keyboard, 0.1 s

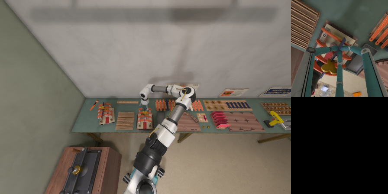R -7 965 547, 0 100 0, 100 0 -1, 2, tips 0 -9 200, 5 4 199, -5 4 200. Base. Head -59 53. Camera 1152, 0 80 60, 100 0 0

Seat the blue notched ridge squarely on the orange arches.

> f1 s1 z29 thumb 0 1 -1 index -1 -3 -2 middle 2 -3 -2
